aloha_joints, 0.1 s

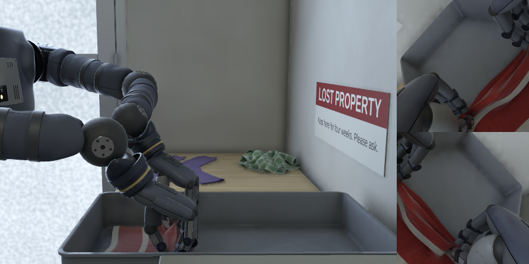R joints 71 48 -80 78 81 -46 -4, 654 -255 46, 0 1 -100, 85 52 1, 0, tips 18 37 122, 20 53 124, 7 47 125, -12 47 121, -28 49 109. L joints 78 -2 -95 70 43 -74 83, 607 -103 45, 1 0 -100, -100 -3 -1, 0, tips 17 -37 123, 18 -52 125, 7 -46 125, -12 -47 121, -28 -49 109. Torso joints 655. Base. Camera 899 -902 355, -29 94 -15, 96 30 0
[1.368, -0.028, -1.658, 1.226, 0.751, -1.296, 1.440, 0.00, 0.017, -0.037, 0.123, 0.018, -0.052, 0.125, 0.007, -0.046, 0.125, -0.012, -0.047, 0.121, -0.028, -0.049, 0.109, 1.234, 0.839, -1.391, 1.355, 1.412, -0.798, -0.061, 0.00, 0.018, 0.037, 0.122, 0.020, 0.053, 0.124, 0.007, 0.047, 0.125, -0.012, 0.047, 0.121, -0.028, 0.049, 0.109, 0.655, 0.000, 0.000, 0.000]

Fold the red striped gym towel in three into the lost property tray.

[1.338, -0.041, -1.661, 1.132, 0.741, -1.227, 1.395, 0.00, 0.018, -0.060, 0.112, 0.019, -0.037, 0.118, 0.005, -0.039, 0.121, -0.012, -0.047, 0.121, -0.028, -0.049, 0.109, 1.219, 0.766, -1.392, 1.245, 1.414, -0.785, -0.106, 0.00, 0.018, 0.059, 0.112, 0.020, 0.039, 0.118, 0.005, 0.040, 0.120, -0.012, 0.047, 0.121, -0.028, 0.049, 0.109, 0.655, 0.000, 0.000, 0.000]
